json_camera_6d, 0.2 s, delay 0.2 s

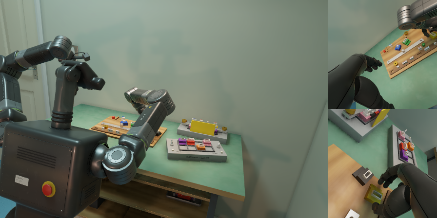R -81 118 1242, -9 94 34, 97 17 -20, 40, tips 15 19 125, 24 74 125, 6 74 125, -10 40 66, -21 39 60. L -377 -89 1021, -9 94 34, -29 30 -91, 96, tips 15 12 123, 21 -106 124, 4 -106 125, -13 -107 122, -28 -104 102. Base. Camera 598, 9 -94 -34
{"right": {"position": [-0.081, 0.118, 1.242], "rotation": [0.241, -0.308, 0.920, 0.966, 0.167, -0.197], "gripper": 0.040, "thumb": [0.015, 0.019, 0.125], "index": [0.024, 0.074, 0.125], "middle": [0.006, 0.074, 0.125], "ring": [-0.010, 0.040, 0.066], "little": [-0.021, 0.039, 0.060]}, "left": {"position": [-0.377, -0.089, 1.021], "rotation": [0.953, 0.176, -0.245, -0.289, 0.301, -0.909], "gripper": 0.096, "thumb": [0.015, 0.012, 0.123], "index": [0.021, -0.106, 0.124], "middle": [0.004, -0.106, 0.125], "ring": [-0.013, -0.107, 0.122], "little": [-0.028, -0.104, 0.102]}, "base": [0.000, 0.000, 0.000]}

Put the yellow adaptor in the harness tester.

{"right": {"position": [-0.084, 0.138, 1.249], "rotation": [0.241, -0.311, 0.919, 0.967, 0.159, -0.200], "gripper": 0.034, "thumb": [0.015, 0.025, 0.125], "index": [0.024, 0.069, 0.125], "middle": [0.006, 0.069, 0.125], "ring": [-0.010, 0.041, 0.066], "little": [-0.021, 0.039, 0.060]}, "left": {"position": [-0.376, -0.088, 1.021], "rotation": [0.953, 0.177, -0.245, -0.289, 0.300, -0.909], "gripper": 0.096, "thumb": [0.015, 0.012, 0.123], "index": [0.021, -0.106, 0.124], "middle": [0.004, -0.106, 0.125], "ring": [-0.013, -0.107, 0.122], "little": [-0.028, -0.104, 0.102]}, "base": [0.000, 0.000, 0.000]}
